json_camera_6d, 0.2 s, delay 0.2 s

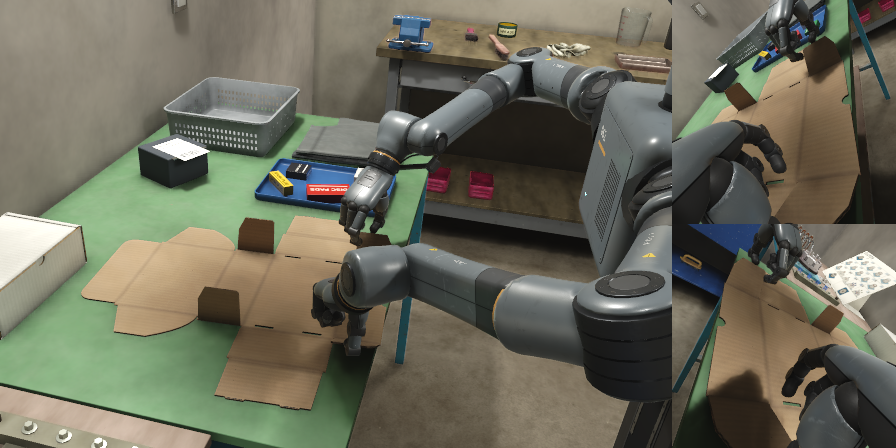R 54 28 1286, -10 89 46, -63 30 -72, 31, tips 16 14 109, 27 78 109, 6 44 75, -13 40 67. L 8 172 1023, -9 84 53, 36 52 -77, 29, tips 16 -15 108, 27 -77 109, 6 -44 75, -13 -40 67. Base. Camera 1548, 5 -87 -49
{"right": {"position": [0.054, 0.028, 1.286], "rotation": [0.773, 0.355, -0.525, -0.627, 0.301, -0.719], "gripper": 0.031, "thumb": [0.016, 0.014, 0.109], "index": [0.027, 0.078, 0.109], "middle": [0.006, 0.044, 0.075], "ring": [-0.013, 0.040, 0.067]}, "left": {"position": [0.008, 0.172, 1.023], "rotation": [0.930, -0.123, 0.346, 0.357, 0.524, -0.773], "gripper": 0.029, "thumb": [0.016, -0.015, 0.108], "index": [0.027, -0.077, 0.109], "middle": [0.006, -0.044, 0.075], "ring": [-0.013, -0.040, 0.067]}, "base": [0.000, 0.000, 0.000]}

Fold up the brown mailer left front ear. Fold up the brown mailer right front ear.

{"right": {"position": [0.051, 0.023, 1.248], "rotation": [0.775, 0.342, -0.531, -0.586, 0.075, -0.807], "gripper": 0.023, "thumb": [0.022, 0.020, 0.104], "index": [0.027, 0.078, 0.108], "middle": [0.006, 0.044, 0.075], "ring": [-0.013, 0.040, 0.067]}, "left": {"position": [0.015, 0.138, 1.037], "rotation": [0.930, -0.133, 0.343, 0.331, 0.708, -0.624], "gripper": 0.024, "thumb": [0.022, -0.019, 0.105], "index": [0.027, -0.077, 0.108], "middle": [0.006, -0.044, 0.075], "ring": [-0.013, -0.040, 0.067]}, "base": [0.000, 0.000, 0.000]}
